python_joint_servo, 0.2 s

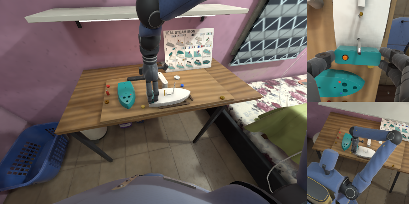R joints 133 16 -114 126 -57 26 4, 550 37 95, 1 1 -100, -97 -24 -1, 91, tips 0 -58 177, 15 55 178, -15 56 178. Torso joints 465. Base. Head 3 48. Camera 134 1 479, 67 3 -74, 5 -100 0
arm.servo_j([2.323, 0.286, -1.997, 2.194, -0.991, 0.459, 0.075])
arm.gripper.move(0.091)
arm.move_thumb(0.000, -0.058, 0.177)
arm.move_index(0.015, 0.055, 0.178)
arm.move_middle(-0.015, 0.056, 0.178)
torso.move(0.465)
base.move(0.000, 0.000, 0.000)
head.move(0.045, 0.837)

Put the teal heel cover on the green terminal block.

arm.gripper.move(0.093)
arm.move_thumb(0.000, -0.060, 0.177)
arm.move_index(0.015, 0.057, 0.178)
arm.move_middle(-0.015, 0.058, 0.178)
head.move(0.045, 0.836)
